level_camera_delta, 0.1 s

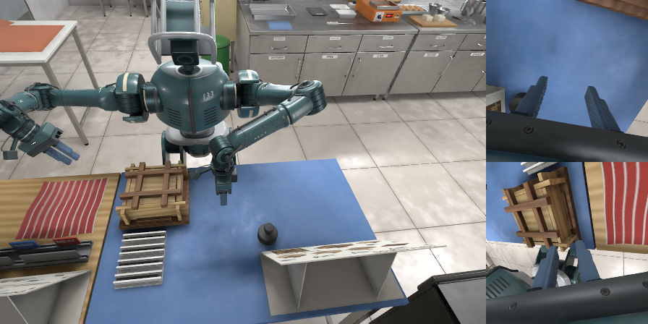R -518 624 588, 52 85 7, -85 52 -10, 26. L -37 718 533, 0 100 1, -12 -1 99, 55. Base. Camera 862, 3 72 69, 100 -4 0

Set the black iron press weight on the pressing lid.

R500500500 L549503477500500499500 B500500500
